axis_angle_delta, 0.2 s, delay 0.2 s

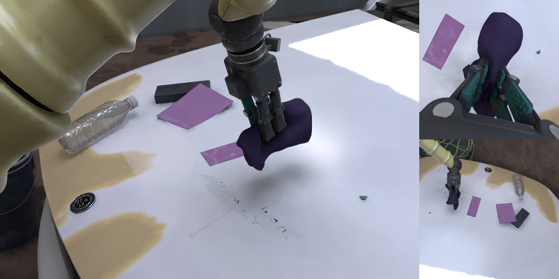R 730 -362 972, 29 -18 -94, -54 -84 0, 15. Camera -205 -606 1437, 83 32 -46, 36 -93 0

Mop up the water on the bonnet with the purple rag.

position: 8.4 -1.1 2.1; rotation: -0.68 -0.71 0.20 1.0; gripper: 0.8
